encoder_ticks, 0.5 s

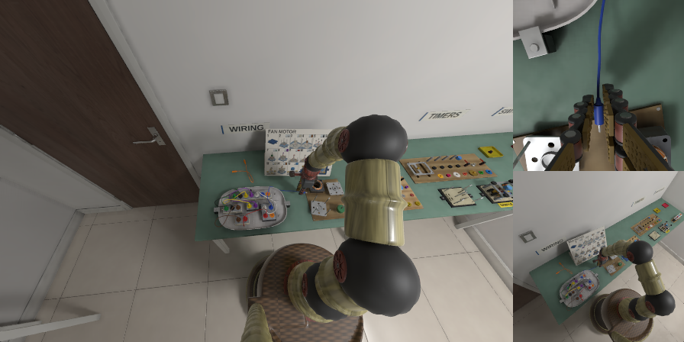R joints 10 7 52 95 1 25 87, 490 -79 60, 1 0 -100, 99 -13 1, 11. Torso joints 280. Base. Camera 47 189 939, 56 -2 -83, -3 -100 0
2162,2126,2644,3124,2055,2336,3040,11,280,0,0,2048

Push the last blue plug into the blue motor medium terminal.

2162,2121,2640,3126,2060,2345,3034,9,280,0,0,2048
